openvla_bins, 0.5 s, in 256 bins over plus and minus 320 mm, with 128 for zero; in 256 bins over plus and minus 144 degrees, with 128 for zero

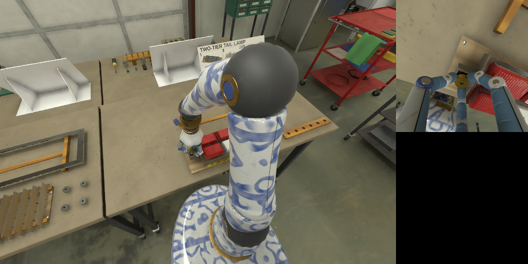R -25 79 733, 0 61 79, 97 -20 16, 22, tips 0 -19 146, 16 10 146, -17 9 146. Base. Camera 1547, 0 -61 -79

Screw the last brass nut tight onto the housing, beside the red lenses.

128 128 128 128 160 169 13 128 128 128 128 128 128 128 128 128 128 128 128
